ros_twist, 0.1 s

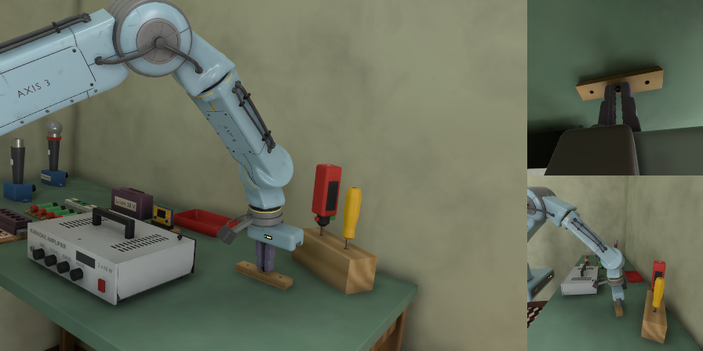R 636 -229 33, 13 0 -99, -1 -100 0, 8. Base. Camera -45 -663 352, 82 55 -18, 57 -82 10

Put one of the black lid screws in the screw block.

twist: {linear: {x: 0.001, y: -0.001, z: -0.023}, angular: {x: 0.00, y: 0.00, z: 0.00}}
gripper: {position: 0.005}
cmd_vel: {linear: {x: 0.000, y: 0.000}, angular: {z: 0.00}}
